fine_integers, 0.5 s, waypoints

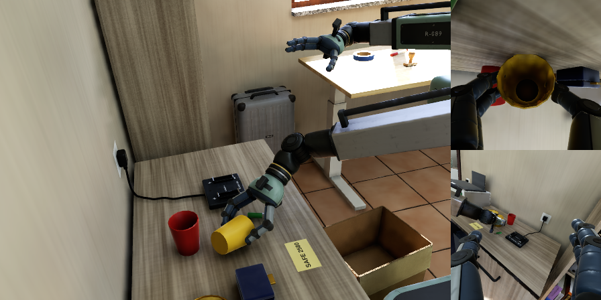R 398 -505 299, 85 52 -7, 51 -79 33, 126, tips 0 -75 146, 12 74 147, -12 74 147. L 733 -115 42, 75 43 -50, -50 87 0, 55, tips 0 37 145, 12 -37 146, -12 -35 147. Camera 839 504 621, -13 -86 -50, -97 20 -9
39838,-50472,29856,-19821,-9392,-20351,12610,0,-7487,14559,1152,7361,14675,-1151,7361,14675,73285,-11502,4217,-5467,20440,3163,5544,0,3678,14546,1152,-3684,14635,-1152,-3467,14657

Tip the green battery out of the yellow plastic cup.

39839,-50456,29862,-19827,-9401,-20348,12610,0,-7487,14560,1151,7360,14675,-1152,7360,14675,73868,-11096,4207,-5371,20066,3228,4048,0,2531,14365,1152,-2645,14481,-1152,-2683,14539
